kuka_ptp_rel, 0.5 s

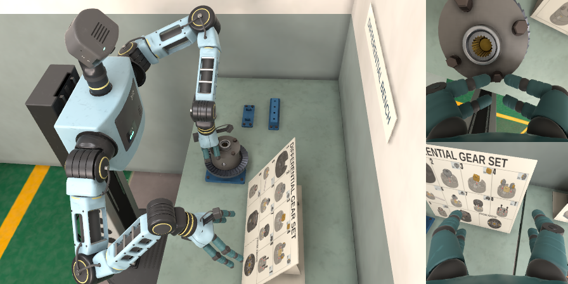R joints 1 44 25 133 -121 90 -86, 469 -340 260, 69 19 -70, 27 -96 0, 112, tips 18 -66 131, 19 65 131, -19 65 132, -19 -66 131. L joints 114 23 -122 122 -82 60 22, 343 53 118, 0 0 -100, 37 -93 0, 17, tips 19 17 108, 19 -16 108, -19 -15 108, -19 16 108. Torso joints 727. Base. Camera 576 -836 1223, -16 64 -75, 99 14 -8

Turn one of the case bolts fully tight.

R: PTP_REL {A1 0.06, A2 0.04, A3 -0.03, A4 0.02, A5 0.01, A6 0.04, A7 0.06}
R: GRIP(111.2)
L: PTP_REL {A1 0.61, A2 -2.49, A3 -1.28, A4 -2.01, A5 1.55, A6 -1.70, A7 25.26}
L: GRIP(13.6)
L: SET_thumb({thumb_x 0.0, thumb_y -4.9, thumb_z 0.5})
L: SET_index({index_x 0.0, index_y 4.5, index_z 0.2})
L: SET_middle({middle_x 0.0, middle_y 3.5, middle_z 0.8})
L: SET_ring({ring_x 0.0, ring_y -4.2, ring_z 0.2})
